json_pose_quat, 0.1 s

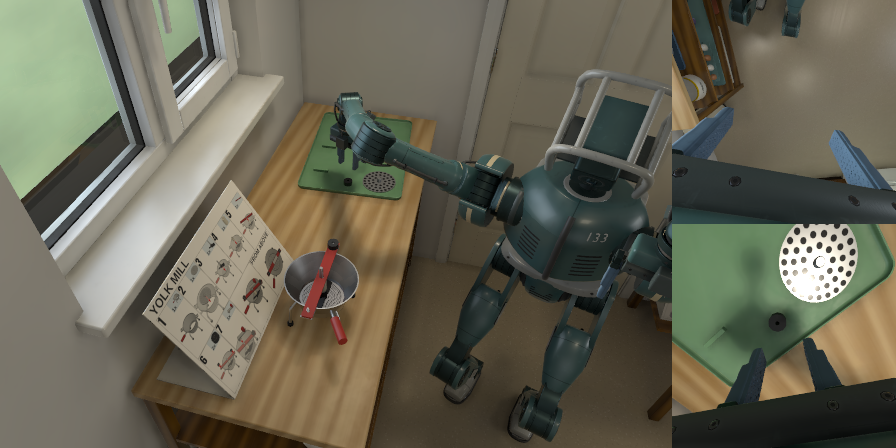R 0 -657 102, -1 0 -100, 6 100 0, 44. L 386 157 401, 0 0 -100, 0 100 0, 110. Base. Camera 1069 30 1054, -60 -41 -69, -57 82 0
{"right": {"position": [0.000, -0.657, 0.102], "rotation": [0.004, -0.028, -1.000, 0.002], "gripper": 0.044}, "left": {"position": [0.386, 0.157, 0.401], "rotation": [0.001, 0.000, 1.000, -0.001], "gripper": 0.110}, "base": [0.000, 0.000, 0.000]}

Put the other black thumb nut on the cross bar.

{"right": {"position": [-0.012, -0.665, 0.062], "rotation": [0.007, -0.006, -1.000, 0.004]}}
